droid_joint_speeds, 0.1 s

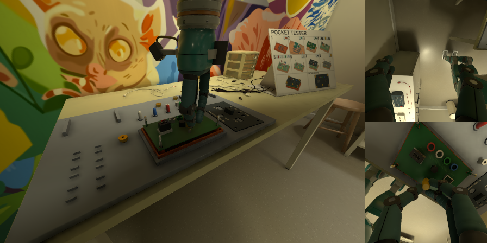R joints 102 75 -84 137 -96 77 -45, 363 -186 79, 2 -1 -100, 64 -77 2, 6, tips 0 -14 145, 12 13 146, -12 5 146. L joints 67 131 -28 95 -55 105 -85, 338 506 386, 0 0 -100, 0 -100 0, 126, tips 0 75 145, 12 -74 147, -12 -74 147. Torso joints 398. Base. Head -31 31. Camera 175 -47 207, 73 -44 -51, -52 -86 0

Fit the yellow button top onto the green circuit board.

[-0.03, -0.05, -0.04, 0.04, -0.16, 0.02, 0.12, 1.00, 0.000, 0.000, 0.000, 0.000, 0.000, 0.000, 0.000, 0.000, 0.000, 0.00, 0.00, 0.00, 0.00, 0.00, 0.00, 0.00, 0.00, 0.000, 0.000, 0.000, 0.000, 0.000, 0.000, 0.000, 0.000, 0.000, 0.000, 0.000, 0.000, 0.00, 0.00, 0.00]
